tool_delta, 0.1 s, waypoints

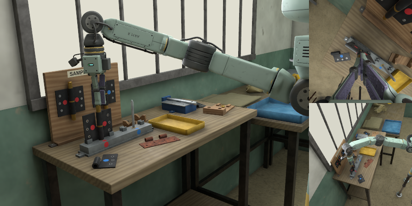R -194 222 969, -1 100 0, 13 0 99, 0. Base. Camera 390, -1 24 97, 100 4 0

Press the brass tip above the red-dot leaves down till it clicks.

R501502514500499500500 B500500500
